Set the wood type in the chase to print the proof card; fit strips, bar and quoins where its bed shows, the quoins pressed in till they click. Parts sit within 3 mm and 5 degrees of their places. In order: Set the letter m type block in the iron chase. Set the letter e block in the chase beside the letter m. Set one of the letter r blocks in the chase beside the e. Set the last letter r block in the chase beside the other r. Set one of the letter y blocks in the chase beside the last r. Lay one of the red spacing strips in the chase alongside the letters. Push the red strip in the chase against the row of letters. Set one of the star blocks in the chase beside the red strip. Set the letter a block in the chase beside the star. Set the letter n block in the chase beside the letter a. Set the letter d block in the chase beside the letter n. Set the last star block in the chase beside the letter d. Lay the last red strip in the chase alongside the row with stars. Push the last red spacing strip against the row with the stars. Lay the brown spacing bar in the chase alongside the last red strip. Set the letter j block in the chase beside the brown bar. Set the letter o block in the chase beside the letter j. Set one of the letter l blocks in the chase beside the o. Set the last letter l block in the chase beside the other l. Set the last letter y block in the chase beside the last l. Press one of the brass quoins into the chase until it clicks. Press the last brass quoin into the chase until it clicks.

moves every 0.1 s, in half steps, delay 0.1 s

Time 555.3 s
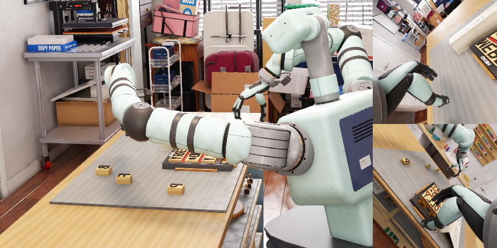C514 R546610688500600500400500508050t513508605i518570605m503570605e628561733 L454619702500600500513500401053t513494604i518428605m503428605e474588609

done
